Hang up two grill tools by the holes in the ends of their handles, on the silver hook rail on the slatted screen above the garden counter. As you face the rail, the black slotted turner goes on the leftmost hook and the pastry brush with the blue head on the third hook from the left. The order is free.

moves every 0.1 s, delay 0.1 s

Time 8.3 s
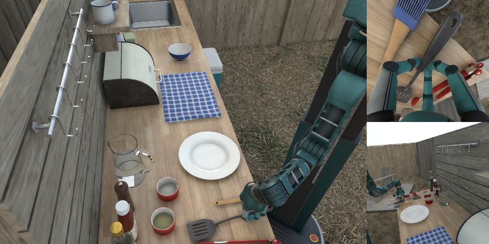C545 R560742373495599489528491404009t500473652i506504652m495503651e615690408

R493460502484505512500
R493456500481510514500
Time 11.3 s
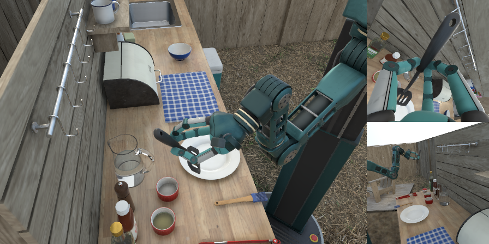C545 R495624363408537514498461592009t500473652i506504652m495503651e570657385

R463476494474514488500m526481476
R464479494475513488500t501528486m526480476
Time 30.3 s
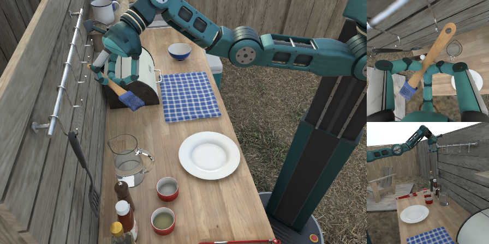C545 R454612401463590475557543570008t500477637i506503636m493504635e543600425

hold
hold
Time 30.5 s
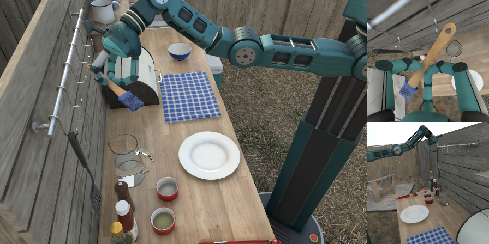C545 R454612401463590476558543570008t500477637i506503636m493504635e543600425

hold
hold
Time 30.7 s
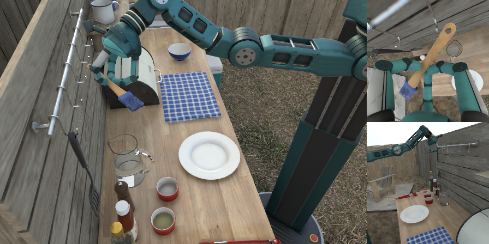C545 R454612401463590476558543570008t500477637i506503636m493504635e543601425

hold
hold
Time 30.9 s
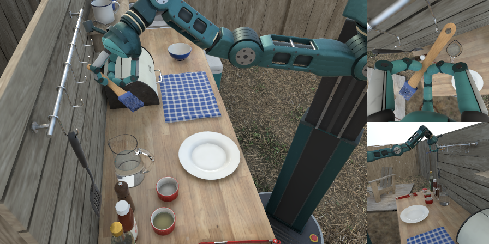C545 R454612401463590476558543570008t500477637i506503636m493504635e543601425

R498501496499500500500
R495502491498499500500
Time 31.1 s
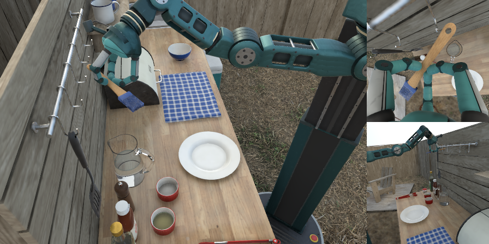C545 R454612401463589476558543570008t500477637i506503636m493504635e543601425

R494502487497499499500
R494502488497499500500
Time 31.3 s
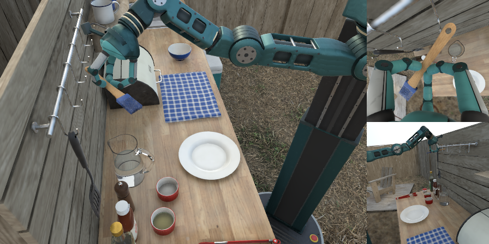C545 R453613398463589474557544569008t500477637i506503636m493504635e543599424

R497504493498499500500
R499506498499497501500
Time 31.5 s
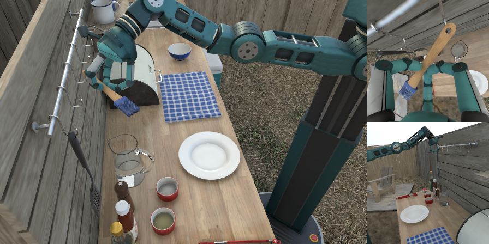C545 R451614396463589472557545569008t500477637i506503636m493504635e544596423

R501506502500496501500
R502506504500495502500
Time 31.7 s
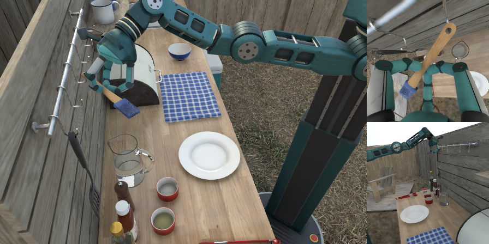C545 R451615396464588470555546570008t500477637i506503636m493504635e544596424

R502505505500494502500
R502506504500494502500
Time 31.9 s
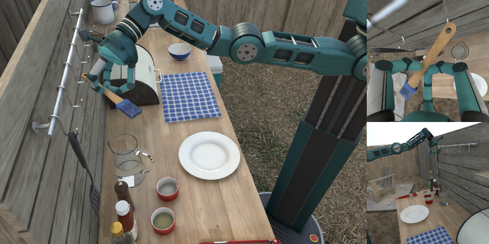C545 R452616397463588469552547572008t500477637i506503636m493504635e544597424

R502507505501492503500
R503509506501490505500
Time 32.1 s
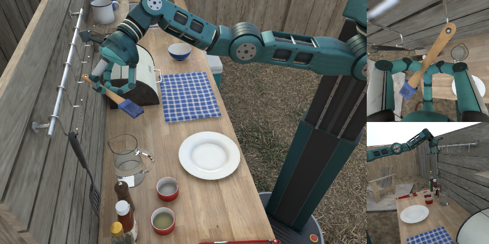C545 R452617398464587468548547574008t500477637i506503636m493504635e544597426

R502509507501489507500
R502510508501488508500
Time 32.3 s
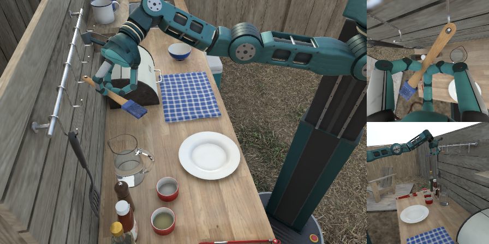C545 R453619399463586466540548578008t500477637i506503636m493504635e544599427

R501510509502487510500
R500511509502487512500
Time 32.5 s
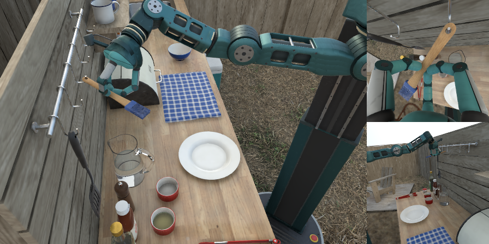C545 R453621400460584464530549582008t500477637i506503636m493504635e544601429

R499511508502488513500
R498511507502489514500
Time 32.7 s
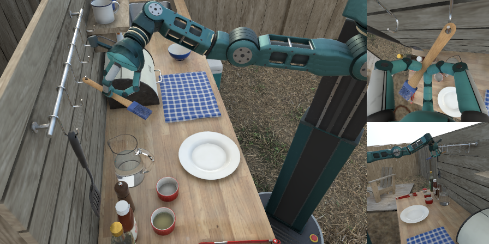C545 R452623402456581461517550585008t500477637i506503636m493504635e544604431

R496511507502490515500
R495512506502491516500
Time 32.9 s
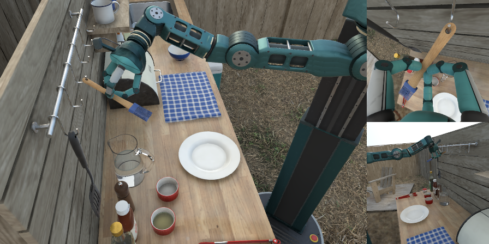C545 R452626404451577459506549587008t500477637i506503636m493504635e544607433

R494511504502493516500
R493511504502494516500
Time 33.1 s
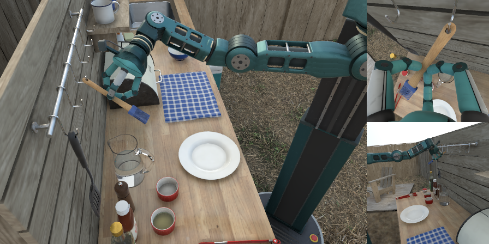C545 R450628405445572457495548588008t500477637i506503636m493504635e544611435

R492510504502495517500
R491510503502496518500
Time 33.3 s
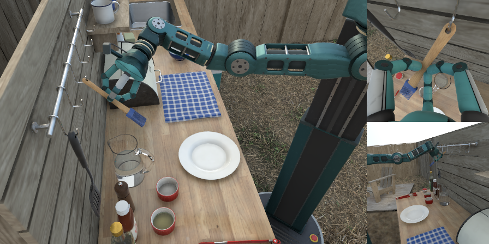C545 R449630406438566456486545588008t500477637i506503636m493504635e545615435

R490510502502497518500
R489509502503498518500
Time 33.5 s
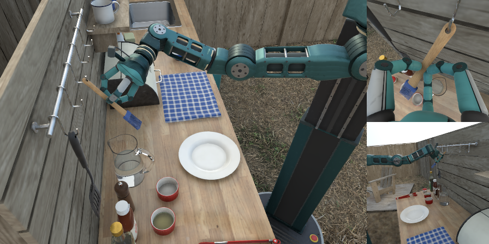C545 R446632406431558456478541588008t500477637i506503636m493504635e545619436

R489508502503499518500
R488508501503499518500
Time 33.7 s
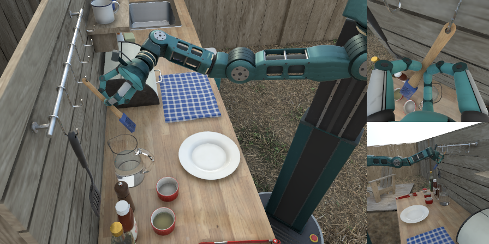C545 R444633407425550456472536589008t500477637i506503636m493504635e546623436

R488507501503500518500
R487506501504502518500
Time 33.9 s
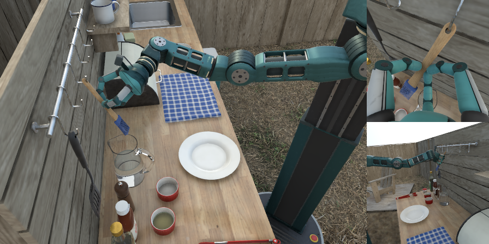C545 R441635407419541457467529590008t500477637i506503636m493504635e546625436

R487506501505503517500
R487504502505504517500
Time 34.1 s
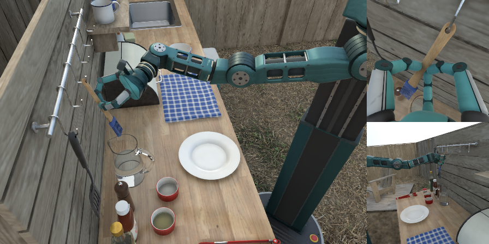C545 R438635408414531459465522591008t500477637i506503636m493504635e547626436

R487503502506505516500
R487503502506506513500
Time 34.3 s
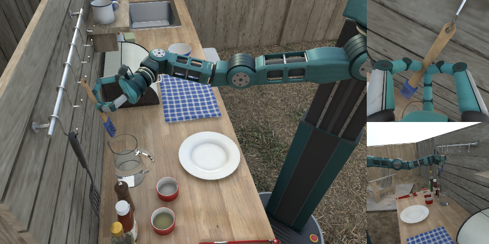C545 R436636408410522463466514593008t500477637i506503636m493504635e547627435

R490501502505506509500
R494500502504504506500
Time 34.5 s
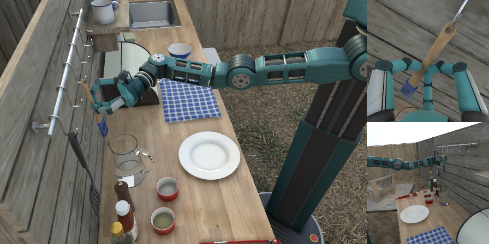C545 R433636409407516468469507595008t500477637i506503636m493504635e547627434

R497500501502502503500
hold
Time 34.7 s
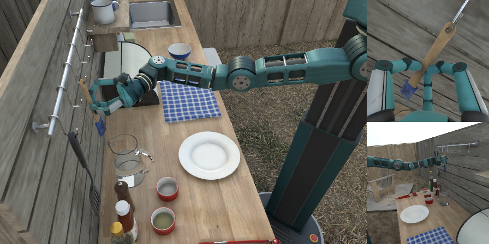C545 R432636409405513471471504596008t500477637i506503636m493504635e547629434

hold
R500500500500500500500
hold
Rt500507497i493496495
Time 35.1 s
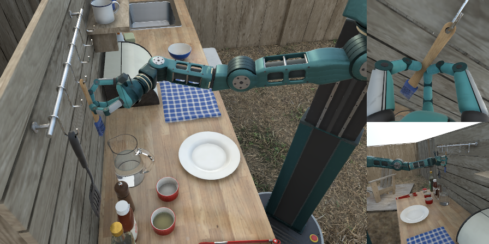C545 R432636409405513471471503596008t500477637i506503636m493504635e547628434

Rt500495507i506504508m494504508
Rt500468517i535520521m464521521
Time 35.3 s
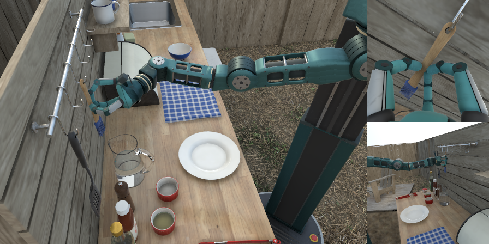C545 R432636409405513471471503596008t500477637i506503636m493504635e547628434

Rt500446516i561535518m445532520
Rt500451507i553530509m444532508
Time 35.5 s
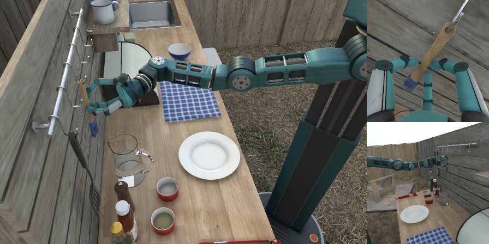C545 R432636409405513471471504596047t500459651i523513652m476514651e547628434

Rt500472499i537521497m463521497
Rt500487497i517510495m481511495
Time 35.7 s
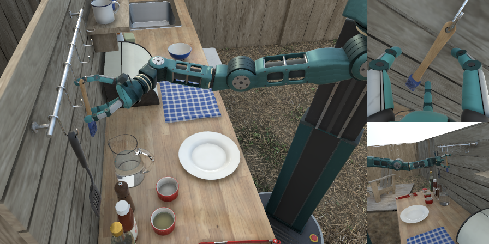C545 R432636410405513471471504596127t500425654i561535656m439535656e547628434

hold
Rt500498500m497502499
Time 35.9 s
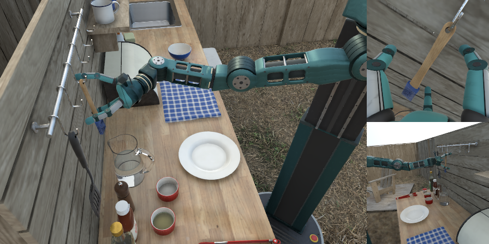C545 R432636409405513471471504596147t500418653i571541653m429541653e547628434

Rt500499500
R501500500t500499500
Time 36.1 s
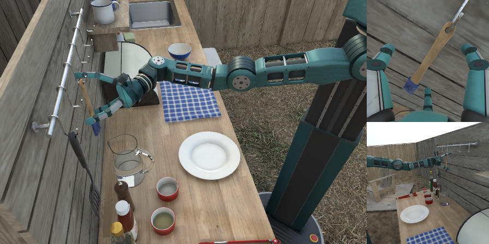C545 R432636409405513471471504596148t500417653i572542653m427542653e547628434

R506500501
R515500502
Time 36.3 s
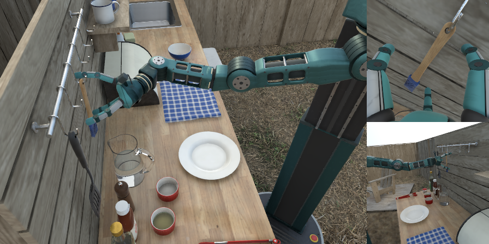C545 R432636409405513471471504596148t500416653i573542653m427542653e547629434

R526500504
R535500506
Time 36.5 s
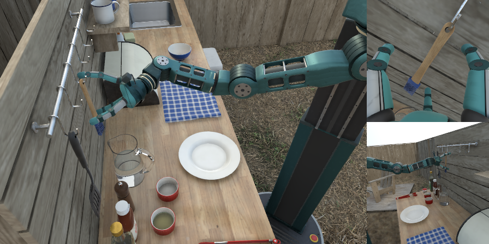C545 R436636410405513471471504596148t500416653i573542653m427542653e549636434

R543500508
R547499508
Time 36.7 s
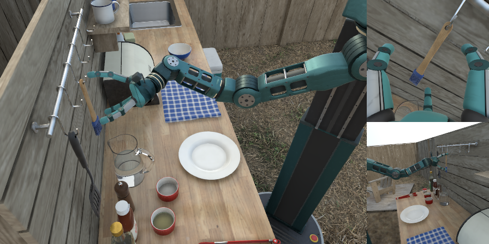C545 R443637411405513471471504596148t500416653i573542653m427542653e554646434

R545498507
R539498506
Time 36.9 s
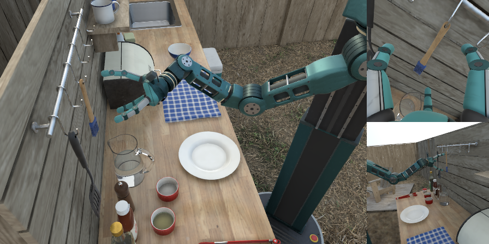C545 R453637412405513471471504596148t500416653i573542653m427542653e560656435

R528499505
R517499503
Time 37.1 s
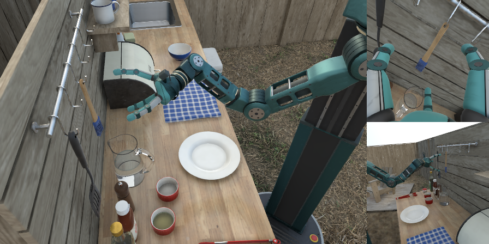C545 R461636414405513471472504596148t500416653i573542653m427542653e565662435

R507499501
R502500500
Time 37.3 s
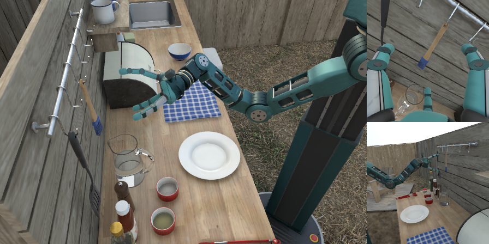C545 R464636414405513471471504596148t500416653i573542653m427542653e567665435

hold
hold
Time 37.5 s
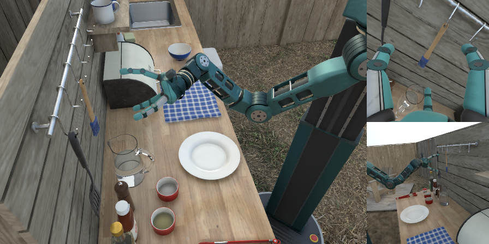C545 R464636414405513471471504596148t500416653i573542653m427542653e568665435

hold
hold
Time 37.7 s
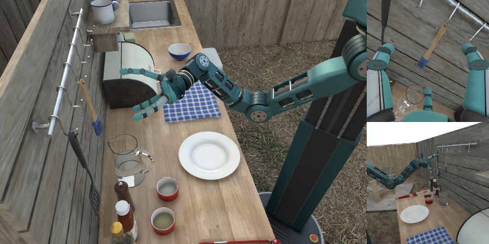C545 R464636414405513471471504596148t500416653i573542653m427542653e568665435

hold
hold
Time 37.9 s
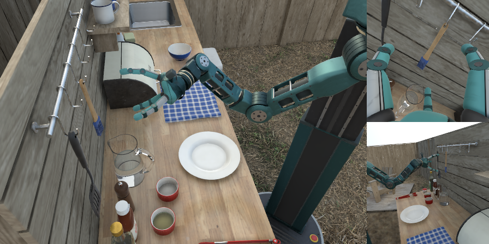C545 R464636414405513471471504596148t500416653i573542653m427542653e568665435

hold
hold
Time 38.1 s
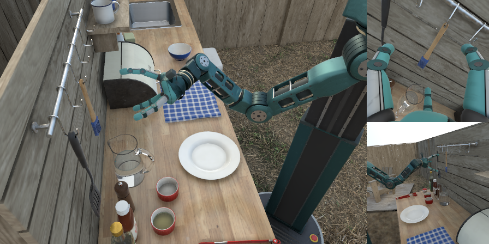C545 R464636414405513471471504596148t500416653i573542653m427542653e568665435

hold
hold
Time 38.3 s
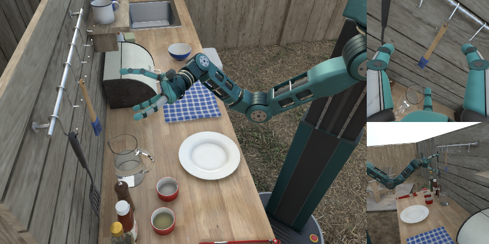C545 R464636414405513471471504596148t500416653i573542653m427542653e568665435

hold
hold
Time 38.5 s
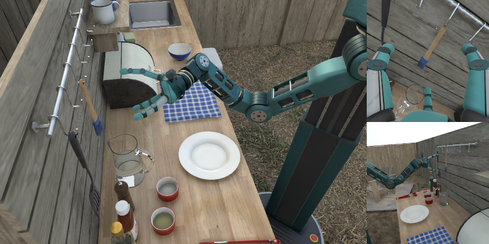C545 R464636414405513471471504596148t500416653i573542653m427542653e568665435

hold
hold
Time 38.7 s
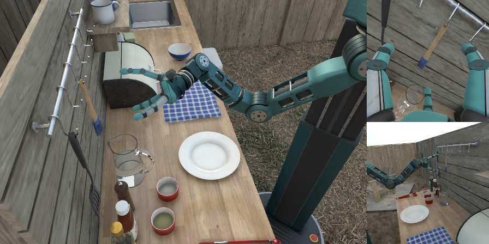C545 R464636414405513471471504596148t500416653i573542653m427542653e568665435

hold
hold
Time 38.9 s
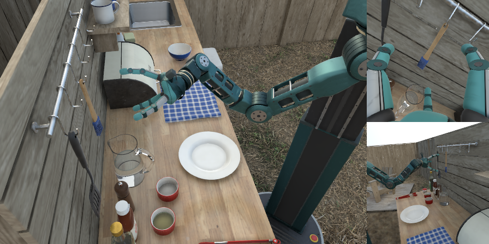C545 R464636414405513471471504596148t500416653i573542653m427542653e568665435

hold
hold
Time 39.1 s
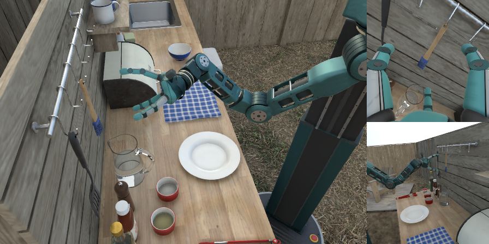C545 R464636414405513471471504596148t500416653i573542653m427542653e568665435

done
